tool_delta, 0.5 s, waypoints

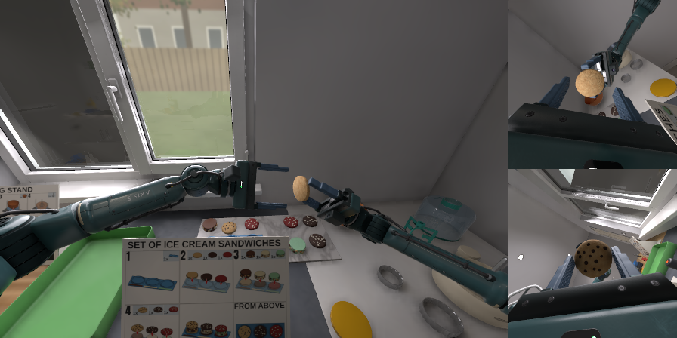R 141 264 379, -87 -42 27, -25 83 49, 69. L 71 241 356, 98 17 12, -7 83 -56, 80. Base. Head -4 28. Camera 621, 0 47 88, 100 0 0

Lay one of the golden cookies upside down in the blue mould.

R494484505508504504497 L498497516506502498500
